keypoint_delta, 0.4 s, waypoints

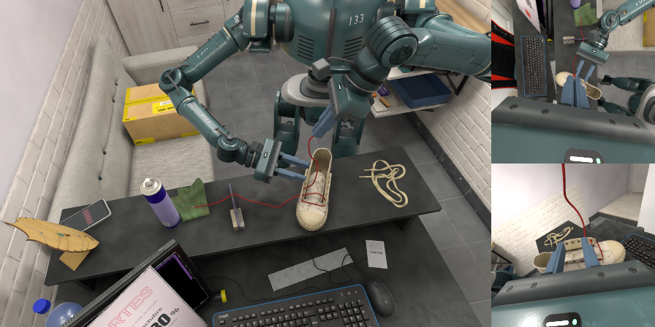R 91 665 484, 94 22 -27, -30 12 -95, 31. L 110 468 443, -45 89 -2, 7 6 100, 2. Base. Camera 785, -7 79 61, 100 9 0

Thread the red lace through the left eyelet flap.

R495457486505489506496482481 L515543452484484540488494550 B500500500
